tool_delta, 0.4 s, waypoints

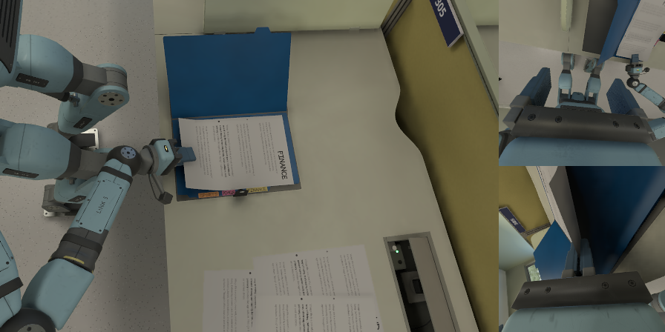R -61 862 348, 80 50 34, -46 87 -19, 2. L -32 438 712, 0 100 0, 14 0 -99, 94. Camera 899, 11 93 35, 99 -11 0

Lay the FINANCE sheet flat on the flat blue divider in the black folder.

R500499499500500500524
